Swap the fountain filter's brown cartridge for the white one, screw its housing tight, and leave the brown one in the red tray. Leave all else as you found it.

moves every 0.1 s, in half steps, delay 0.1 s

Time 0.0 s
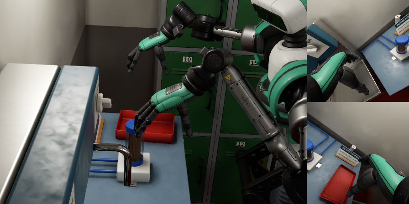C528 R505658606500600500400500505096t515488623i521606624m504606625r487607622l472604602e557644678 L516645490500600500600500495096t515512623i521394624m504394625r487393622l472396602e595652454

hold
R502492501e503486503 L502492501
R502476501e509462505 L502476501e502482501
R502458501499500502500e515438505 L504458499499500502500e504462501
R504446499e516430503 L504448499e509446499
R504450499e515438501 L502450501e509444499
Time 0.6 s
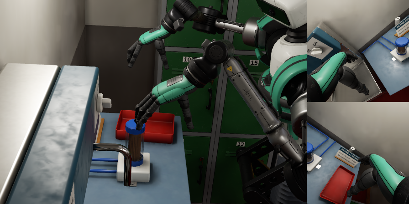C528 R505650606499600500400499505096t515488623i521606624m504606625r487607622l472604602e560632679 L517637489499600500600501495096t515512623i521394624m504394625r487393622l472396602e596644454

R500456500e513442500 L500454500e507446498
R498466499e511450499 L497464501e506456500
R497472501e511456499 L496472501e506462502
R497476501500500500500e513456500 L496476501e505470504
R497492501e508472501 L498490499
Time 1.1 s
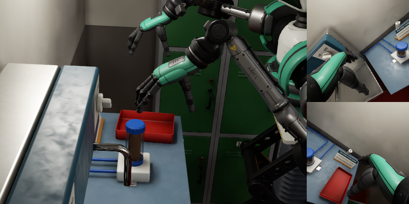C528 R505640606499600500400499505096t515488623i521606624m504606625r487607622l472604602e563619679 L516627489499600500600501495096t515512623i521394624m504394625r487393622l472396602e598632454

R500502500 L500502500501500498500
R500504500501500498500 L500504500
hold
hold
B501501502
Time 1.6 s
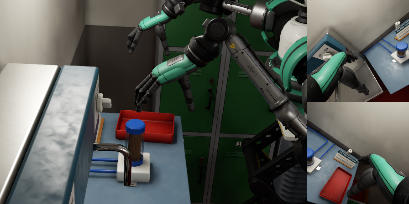C528 R505641606500600500400500505096t515488623i521606624m504606625r487607622l472604602e563618679 L516628489500600500600500495096t515512623i521394624m504394625r487393622l472396602e598632454

B505507513
B511517530
B517525544
B519529550
B518527546
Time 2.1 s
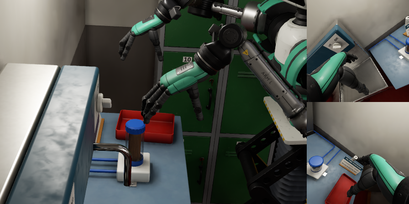C528 R498640587500600500400500495096t515488623i521606624m504606625r487607622l472604602e551618668 L520627472500600500600500505096t515512623i521394624m504394625r487393622l472396602e603631446

B513519533
hold
hold
hold
hold
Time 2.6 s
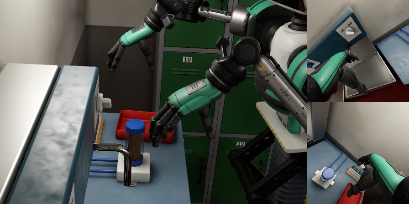C528 R493640570500600500401500487096t515488623i521606624m504606625r487607622l472604602e537618652 L525627458500600500599500513096t515512623i521394624m504394625r487393622l472396602e611632437

hold
hold
hold
hold
hold
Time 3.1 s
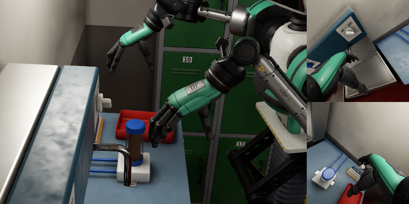C528 R492641569500600501401500487096t515488623i521606624m504606625r487607622l472604602e537618652 L524628457500600500599500513096t515512623i521394624m504394625r487393622l472396602e611632437

hold
hold
Rr500498500
Ri501500500m501500500r500475500l501490505
Ri502500500m502500500r501445484l504460505
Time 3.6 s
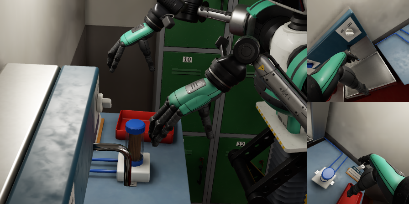C528 R493641570500600500401500487096t515488623i521606624m504606625r487600622l472603603e537618652 L524627457500600500599500513096t515512623i521394624m504394625r487393622l472396602e611632437

Ri502500500r502441459l507438484
Rr502461446l506448457
Rr502486465l503475456
Rr501498487l500497473
Rr500500498l500500493
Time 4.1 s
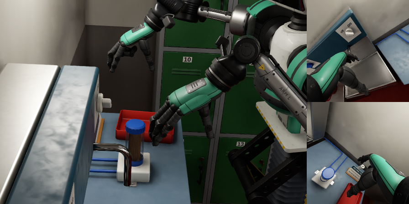C528 R493641570500600500401500487096t515488623i523606624m506606625r490539570l478538564e537618652 L524627457500600500599500513096t515512623i521394624m504394625r487393622l472396602e611632437

Rr500501496l500501496
Lr500503501
Rr500500498l501500498 Li501500500m501500500r500525500l501510505
Rr500500499l501500499 Li502500500m502500500r501555484l504540505
Li502500500r502559458l507562484
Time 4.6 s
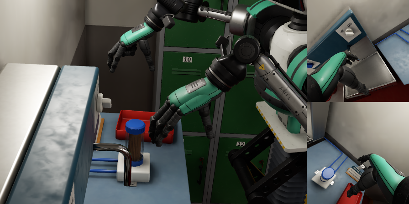C528 R493641570500600500401500487096t515488623i523606624m506606625r490540567l479539560e537618652 L524627457500600500599500513096t515512623i522395624m505394625r488421621l473410608e611632437

Lr502538446l506552457
Lr502513462l503525456
Ll500503475
Lr500500496l500500493
R501502504t500503501i501494501m500497500 L498502506500504500500t500497501i501506501m500503500r500500498l500499495
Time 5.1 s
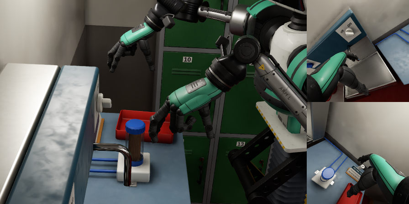C528 R493641570500600500401500487096t515488623i523606624m506606625r490540566l479539559e537618652 L524627457500600500599500513096t515512623i523394624m506394625r490460568l478461564e611632437

R504512525t500509501i501488501m500491500 L493510527500520500500t500491501i501508501m500509500
R509522549500498500500t500512501i500486501m500488500 L486520552500540500500t500489501i500507501m500512500
R510534575500496500500t500512500i500488500m500488500 L479530581500560500500t500494500i500505500m500505500
R513542593498496499500t500511500i500496500m500488500 L472538600500574500500t500498500i500502500l501500500
R515546600498496499500t500506500i500496500m500495500 L470542606502580501500t500490501i500506500m500505500r500500499l501500499
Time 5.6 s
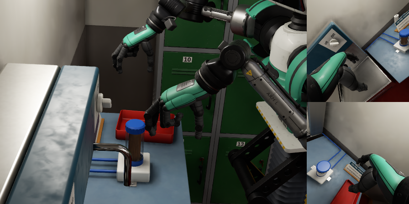C528 R495648585499600500401499485072t515503624i524589626m506591625r490540566l479539559e547622667 L520634473501600499596499471083t515502624i524405625m506403625r490460566l478461559e603636439

R515544600500496500500t500505500i500497500m500495500 L470542606502580501500t500498500i500502500m500503500r500499500l501500500
R515544598501494498500t500506500m500499500 L470542606502580501500t500492501i500503501m500504500r500500499
R516546596t500515499i500494500m500494499r500500497l500500498 L470542606502580501500t500504500i500499500m500499500r500500501
R515546598500496500500t500504500i500498500m500498500r500500499l499500500 L470544606502580501500
R514544596500496500500t500496500i500501500r500500501l500500501 L470544606502580501500t500504499
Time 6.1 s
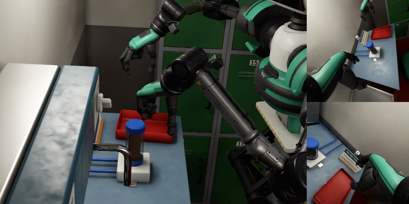C528 R498659609500600500402500482054t515515624i524584626m506585625r490540565l479539558e566623683 L512644499501600500556500417075t515497625i524407626m506407625r490460566l479461559e585645447

R512536578r500500501 L471542604501580503500
R509526556500498500500t500495500r500500501 L473542605499580502500
R505512529500498500500 L471542604500580500500e422488579
L471542604502580501500e426472581
R500500500 L472542602501580503500e429458586
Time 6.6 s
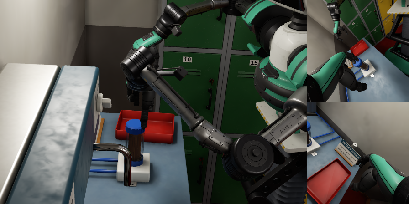C528 R501666624500600500402500479062t515508624i524586626m506585625r490540566l479539560e585620690 L503657530501600500477500403079t515500624i524406626m506406625r490460566l479461559e558646472

L472544600501578503500e434448596
L476546589499576502500e444446602
L480548571499570502500e458446598
L488548540501556503500e474460571
L494546511502544501500e487472544
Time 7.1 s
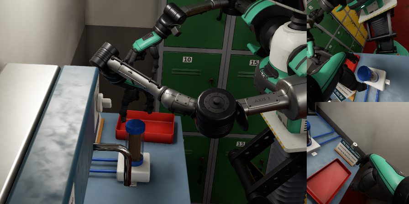C528 R500666625500600500402500479062t515508624i524586626m506585625r490540566l479539560e585620690 L497670551500600499422500438079t515500624i524406626m506406625r490460566l479461559e545633497

L499550497502540501500e492482535
L499544496501534503500e494492532
L500524500499520502500
hold
hold
